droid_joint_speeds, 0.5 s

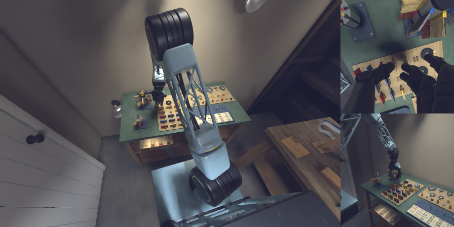R joints -15 39 -11 108 23 27 11, 722 101 127, 13 8 -99, 91 -40 8, 17, tips 0 -19 176, 30 79 178, 0 21 178, -30 19 178. Torso joints 559. Camera 13 184 903, 60 -16 -79, -26 -97 0

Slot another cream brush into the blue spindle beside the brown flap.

[0.34, 0.28, 0.23, -0.20, -0.09, -0.04, -0.63, 0.89, 0.000, 0.000, 0.000, 0.000, 0.000, 0.000, 0.000, 0.000, 0.000, 0.000, 0.000, 0.000, 0.001]
